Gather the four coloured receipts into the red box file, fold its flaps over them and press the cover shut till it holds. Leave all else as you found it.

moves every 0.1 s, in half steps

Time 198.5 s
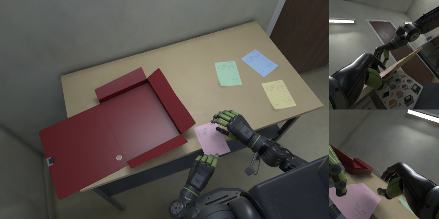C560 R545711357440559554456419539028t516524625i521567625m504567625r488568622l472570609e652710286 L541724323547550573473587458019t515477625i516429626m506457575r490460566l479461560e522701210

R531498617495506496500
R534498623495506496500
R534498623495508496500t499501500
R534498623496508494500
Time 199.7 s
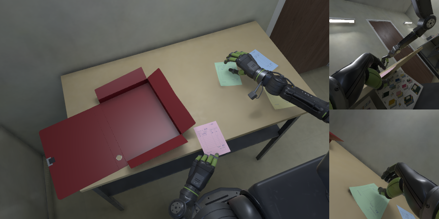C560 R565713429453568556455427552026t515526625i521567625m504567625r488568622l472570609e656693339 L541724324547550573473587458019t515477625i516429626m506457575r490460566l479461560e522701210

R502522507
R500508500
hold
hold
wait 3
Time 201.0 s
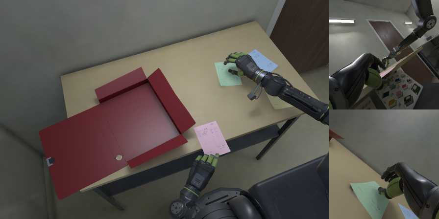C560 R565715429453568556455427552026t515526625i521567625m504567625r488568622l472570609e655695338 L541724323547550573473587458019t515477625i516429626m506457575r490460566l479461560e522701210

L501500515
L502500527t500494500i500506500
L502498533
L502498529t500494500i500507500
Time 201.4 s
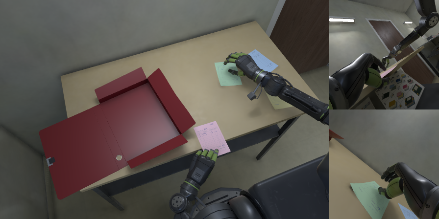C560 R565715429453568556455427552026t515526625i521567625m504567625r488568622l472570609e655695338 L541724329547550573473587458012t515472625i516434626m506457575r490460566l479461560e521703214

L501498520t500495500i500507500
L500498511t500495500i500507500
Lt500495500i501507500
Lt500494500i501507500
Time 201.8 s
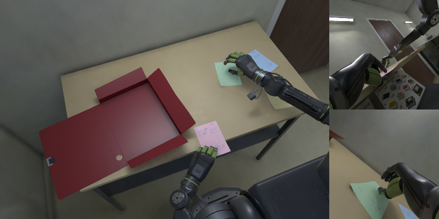C560 R565715429453568556455427552026t515526625i521567625m504567625r488568622l472570609e655695339 L542724331547550573473587458002t515466625i516443626m506457575r490460566l479461560e521705217

Lt500494499i501507499
L501496498t500494499i501508498
Lt500495500i501507498
hold
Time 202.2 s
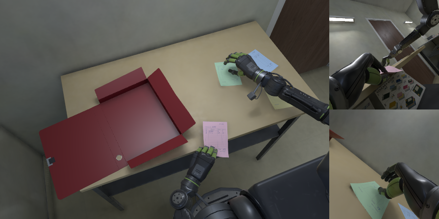C560 R565715429453568556455427552026t515526625i521567625m504567625r488568622l472570609e655695339 L542724331547550573473587458000t515461625i517448626m506457575r490460566l479461560e521705216

L498498499t500495500
L498494499t500492499
L498492499
L500480504t500494498i500504499
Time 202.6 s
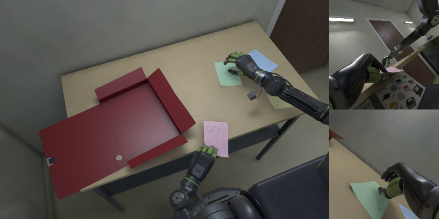C560 R565715429453568556455427552026t515526625i521567625m504567625r488568622l472570609e655695338 L541723331547550573473587458000t515459626i517447626m506457575r490460566l479461560e521704216

L499456514t501490496i501510497m500500498r500500498l500500498
L497428529497498501500t501486495i502514495m500500497r500500497e451500509
L496406539497498503500t502485495i503514495m500500497r500500497l501500497
L488394542497496503500i502513495m500500497r500500497
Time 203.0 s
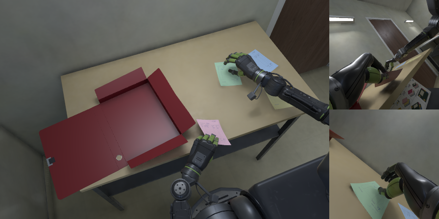C560 R565715429453568556456427552026t515526625i521567625m504567625r488568622l472570609e655695338 L541706338545552573472586456000t515460625i518449626m506456571r490460563l479461557e511704218

L473390541497492501500m500500497r500500497l501499497
L449394536497490501500t501484495i501513495m500500497r500500497e395480545
L424402530498486499500t502483495i503514495m500500497r500500497l500500498e428484536
L400414530498484499500m500500497r500499497l500500498e450486530
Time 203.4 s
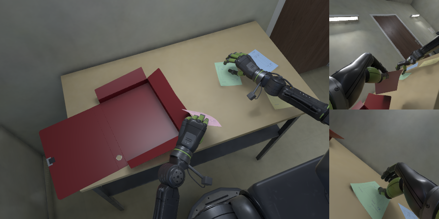C560 R565715429453568556455427552026t515526625i521567625m504567625r488568622l472570609e655695339 L528685346538553575476585452000t516460626i520450626m506456568r490460559l479460554e489701227

L387434531498484499500m500500497l500500498
L378458536498488499500m500500497r500499498l500499498
L375482546497494501500m500500497
R498502499 L375502556497498501500i496512495m500499498r499499499l500499499
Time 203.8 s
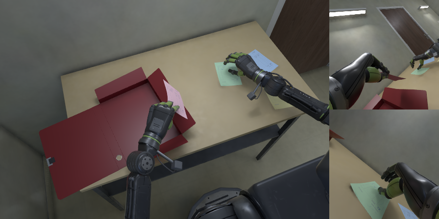C560 R565715429453568556455427552026t515526625i521567625m504567625r488568622l472570609e655695339 L501678355533556576478583449000t514458625i523451625m506456564r490459557l479459552e477696235

R497510497500502500500 L380518560497502501500r499499499l500499499
R497516497 L384526560497504501500m500499499
R497518497500504500500 L389530560497504501500r500499499
R497512497 L407524552
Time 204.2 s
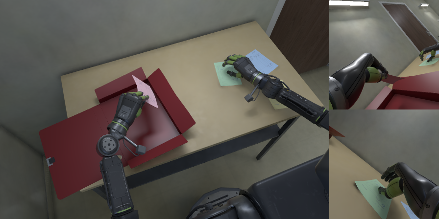C560 R564718429454568557457427553023t514529624i521567625m504567625r488568622l472570609e652697336 L477685369536557574476582448000t510458625i518450625m506455563r490458556l478458551e474697252

R500506496 L432518538499502502500
Rt501496500 L460510521r500499500
Rt501495501 L484504507
R501502498t501494501 L498500499497498501500
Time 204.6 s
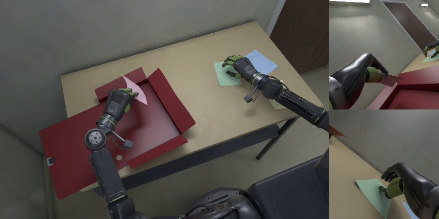C560 R564719429455568557457427553022t514530623i521567625m504567625r488568622l472570609e652698336 L469687373536558573475582448000t510458625i518450625m506455563r490457556l478458551e473695260

Rt501493501
Rt501492501
L503500499
R495500479t502491502 L503516499
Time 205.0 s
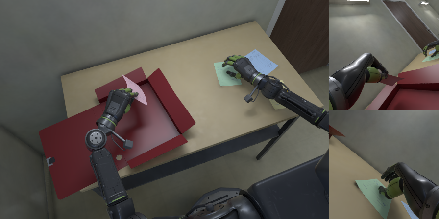C560 R564719428455568557457427553023t515529623i521567625m504567625r488568622l472570609e651698336 L469687373536559573475581447000t510458625i518450625m506455563r490457556l478458551e472695260

R490500455501498503500 L503538497499500502500
R483502427501496503500t501491502e510522457 L504554491497500503500
R475502404503494503500e511526444 L501560486495500502500
R472504390503492503500e506532429 L502558479495500502500
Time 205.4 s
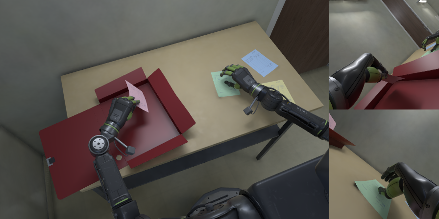C560 R559718412451566557457425550025t515527624i521567625m504567625r488568622l472570609e654702328 L470700371535561571474579445000t510458625i518450625m506455563r490457556l478458551e476698259

R470504383503492503500t501491501e500534418 L503554471492500503500
R469504381503492503500e496532412 L502548467490500505500
R469504383504492506500e491528408 L500546468489500506500
R469504383504492506500e486524404 L501542470492500505500
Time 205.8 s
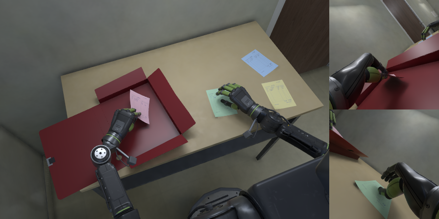C560 R552718387446563556456422545026t515527624i521567625m504567625r488568622l472570609e653709310 L470711364533567567471574440000t510458625i518450625m506455563r490457556l478458551e477699253

R469504381503492503500e482520398 L502536473492500505500
R469502381503492503500e478514391 L503532475492500503500t506491497i500508497m500500502r500501501l500500501
R470502383503492503500e470506383 L502528477492500503500t505505500i498494500m500501506r500501502
R472502390502492505500e465496381 L496514473495500502500t505516500i497480501m500501510r500502505l501502504
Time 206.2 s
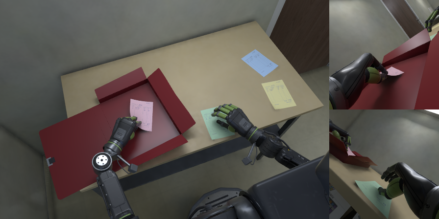C560 R545718363441560555456420540027t515526624i521567625m504567625r488568622l472570609e648712287 L470718358531571563469570436000t511461625i517449626m506456567r490458558l478458552e478699249

R473502397502492505500e462486382 L488496465t506518500i498481500r500502508l501502507
R478502418503494503500e467482403 L484472464t503515499i499483498m500500506
R486502443e474484430 L486448469t501507499i500493499m500500502r500500504l500501504
R495494470 L503424475500502500500t500502500m500500501r500500502
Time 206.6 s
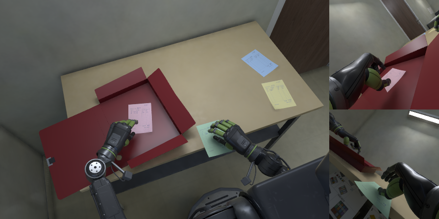C560 R541718347439558554456418538028t515525624i521567625m504567625r488568622l472570609e641708267 L466711351531571563469570436020t516477624i515429625m506456574r490460565l479461559e476697242

R500480489499498502500 L524408482503502499500
R512468507t501496501e540506546 L563430486506504496500i500501500e499490463
R527460519t500503500e559506568 L602468486511506494500t500499500e529512464
R558470540500500500500t499506499e574496570 L623492488514508492500
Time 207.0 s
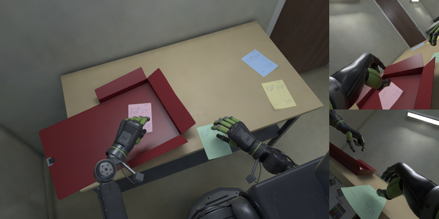C560 R545711349438557554456418537032t516521625i521567625m504567625r488568622l472570609e649709274 L482698347535567566469575441020t515477625i516429625m506456574r490460566l479461559e476695234

R588486560t499506499e583482558 L627500487514508492500
R606494574498502499500e586470544 L625502487514508491500
R610496575t500502500 L625504487514508491500
R610498575499502497500 L626504485514506492500
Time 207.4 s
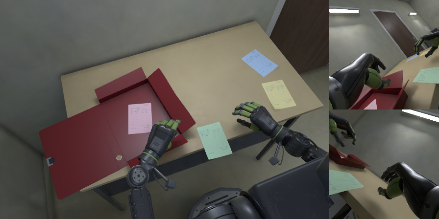C560 R568710365439558553456419538027t515526625i521567625m504567625r488568622l472570609e667703284 L509698344542557571471582451019t515477625i516429625m506456574r490460566l479461559e490702228

R613500578 L625508482511506494500
R613498578 L615520470509506493500
R611498578498502499500 L604536455508506495500
R608498574499504497500 L584550438e587490442
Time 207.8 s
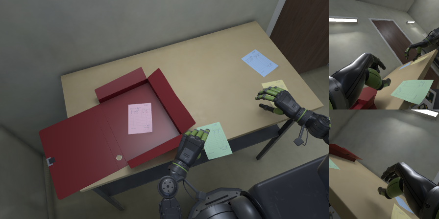C560 R592710381440560553455420540027t515526625i521567625m504567625r488568622l472570609e680695289 L533703336546550573473586458019t515477625i516429625m506456574r490460566l479461559e509705221

R609498577 L568562430503502499500e580478437
R606500576 L547570439501502498500e568478451
R599502571498502499500 L529574458e534482473
R572514552 L514568475e508492490
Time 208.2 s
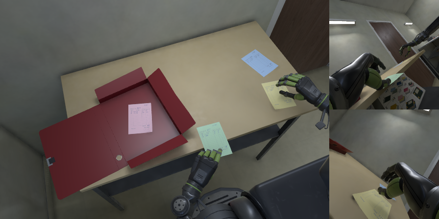C560 R615710396441560554456420540026t515526625i521567625m504567625r488568622l472570609e685689295 L543718324547549573473587458019t515477625i516429625m506456574r490460566l479461559e523701210

R536530529 L504556489e504502501
R511528511 L499532497
R501510503501502498500 L496510500
hold
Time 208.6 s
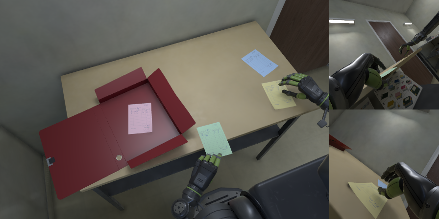C560 R618714399442560554456420541026t515526625i521567625m504567625r488568622l472570609e684691296 L543724324547549573473587458019t515477625i516429625m506456574r490460566l479461559e524701211

L497500501
hold
hold
R496500500 L497500501
R495502502 L495500502
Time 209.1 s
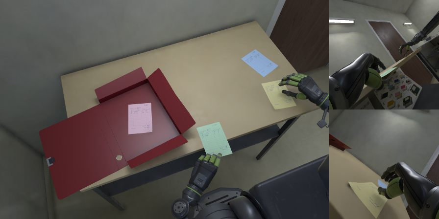C560 R618715399442560555456420541026t515526625i521567625m504567625r488568622l472570609e684691296 L543724324547550573473587458019t515477625i516429625m506456574r490460566l479461559e524701211

hold
hold
hold
L500500511
L501500520t500495500i500505500
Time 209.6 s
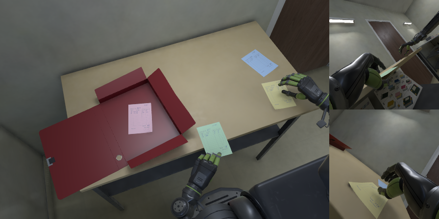C560 R618715399442560555456420541026t515526625i521567625m504567625r488568622l472570609e684691296 L543724325547550573473587458019t515477625i516430625m506456574r490460566l479461559e524702211

L500500528
L500500528t500495500i500505500
L500500522t500495500i500505500
L499500513t500495500i500505500
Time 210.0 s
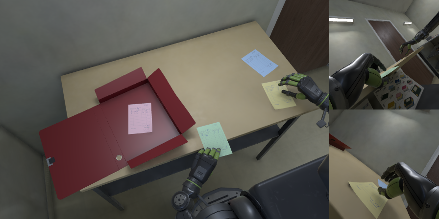C560 R618715399442560555456420541026t515526625i521567625m504567625r488568622l472570609e684691296 L544724330547550573473587458009t516470625i516436626m506456574r490460566l479461559e523704216

L500498506t500496500i500505500
L499498504t499495500i500505500
L497498501t499495500i500505500
Lt500495500i501505500
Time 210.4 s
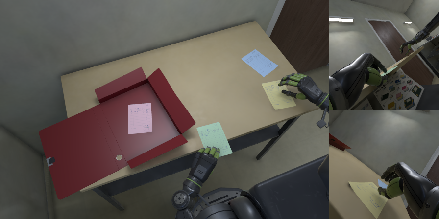C560 R618715399442560555456420541026t515526625i521567625m504567625r488568622l472570609e684691296 L544724331547550573473587458000t515464625i516442626m506456574r490460566l479461559e523705216

L497498501t500495500i501506500
L497496501t500495500i501506500
Lt500495500i501506499
L498498499t500494499i501506498
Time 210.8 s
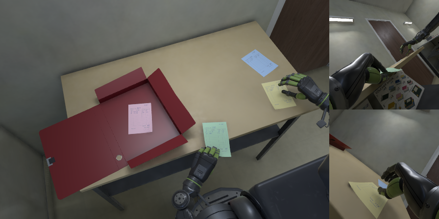C560 R618715399442560555456420541026t515526625i521567625m504567625r488568622l472570609e684691296 L544724331547550573473587458000t515460625i517447626m506456574r490460566l479461559e523705216

L498496499t500493499i501506498
L497490501t500495499i500503499
L496472509500498500500t501494498i501508498m500500499r500500499
L496450520497498501500t501489496i502513496m500500497r500500497l501499498
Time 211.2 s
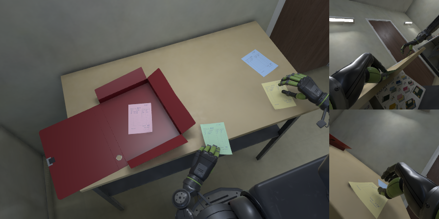C560 R618715399442560555456420541026t515526625i521567625m504567625r488568622l472570609e684691296 L543719332546550573473587458000t515459625i517447626m506456573r490460565l479461559e522704216

L496426533497498501500t501486495i502515495
L494408538497498501500i502514495m500500497r500500497l501500497e430502520
L486400542497496501500m500500497r500500497l500500498
L474402539497494501500m500500497r500500497l500500498
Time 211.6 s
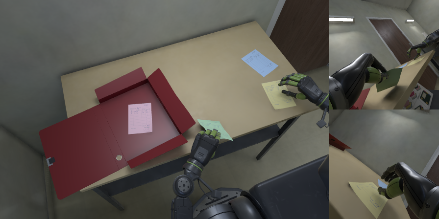C560 R618715399442560555456420541026t515526625i521567625m504567625r488568622l472570609e684691296 L541700340544552573473585455000t515460625i516448626m506456569r490460561l479461556e508705220

L451404537497490501500m500500497r500500497l500500498e424494541
L429410533497488501500m500500497r500500497l501499498e451498539
L410420527498486499500m500500497l500499498
L395436526498486499500m500500497r500499498l500499498
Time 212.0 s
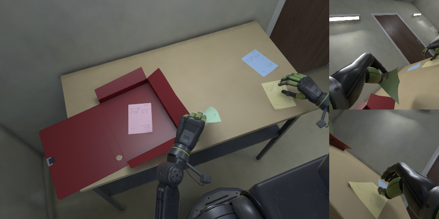C560 R618715399442560555456420541026t515526625i521567625m504567625r488568622l472570609e684691296 L525682346537554576477584452000t515460625i516448626m506456565r490460558l479460553e494704229

L385454530498488499500m500500497l500500498
L381472540497490501500m500499498r500499498l500499498
L382492549r499499499e455486545
L501500498500500500500r499499499
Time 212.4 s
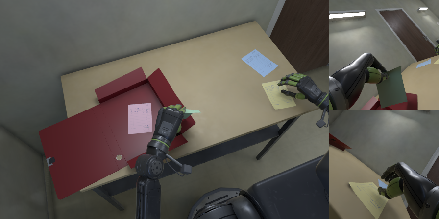C560 R618715399442560554455420541026t515526625i521567625m504567625r488568622l472570609e684691296 L511678350534555577478584450000t515460625i516448626m506455563r490459557l478459551e485701234

Lr499498499
hold
hold
hold
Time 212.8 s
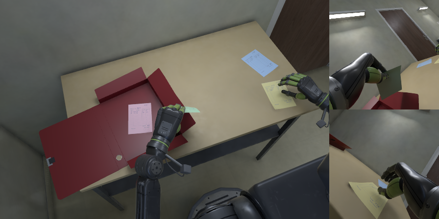C560 R618715399442560555455420541026t515526625i521567625m504567625r488568622l472570609e684691296 L511678351533555577478584450000t516459625i516448626m506455563r490457556l478458551e485701233

hold
hold
hold
hold
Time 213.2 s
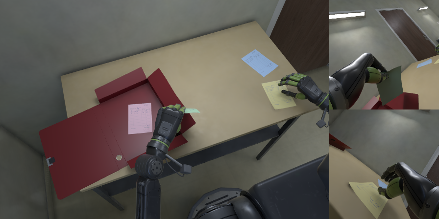C560 R618715399442560555455420541026t515526625i521567625m504567625r488568622l472570609e684691296 L511678350533555577478584450000t516459625i516447626m506455563r490457556l478458551e485701233

hold
hold
L500498500
hold
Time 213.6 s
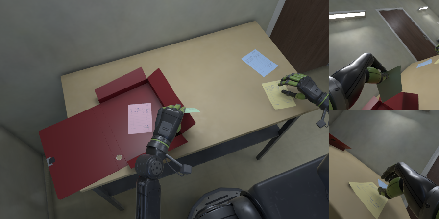C560 R618715399442560555455420541026t515526625i521567625m504567625r488568622l472570609e684691296 L511678350534555577478584450000t516459625i516447626m506455563r490457556l478458551e485701233

hold
hold
hold
hold
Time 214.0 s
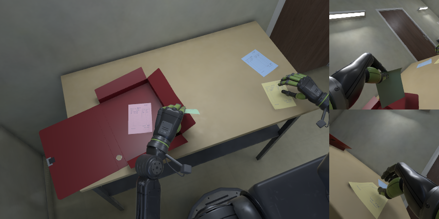C560 R618715399442560555455420541026t515526625i521567625m504567625r488568622l472570609e684691296 L511678351534555577478584450000t516459625i516447626m506455563r490457556l478458551e485701234

hold
hold
hold
hold
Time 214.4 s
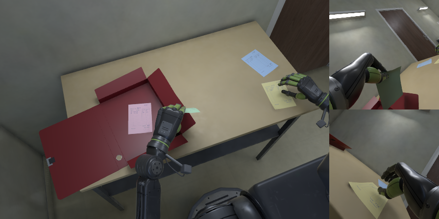C560 R618715399442560555455420541026t515526625i521567625m504567625r488568622l472570609e684691296 L511678351533555577478584450000t516459625i516448626m506455563r490457556l478458551e485701234

hold
hold
hold
hold
